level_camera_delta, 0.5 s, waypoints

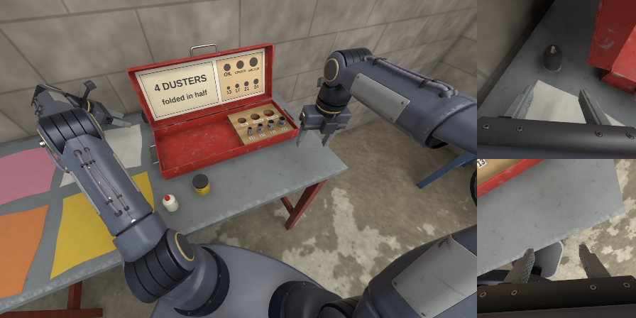R 222 410 381, 0 100 0, 100 0 5, 69. L -474 508 597, 48 75 45, 68 -1 -73, 70. Base. Camera 591, 0 79 61, 100 0 0

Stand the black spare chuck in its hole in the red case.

R500500500 L499510522502505500500 B500500500
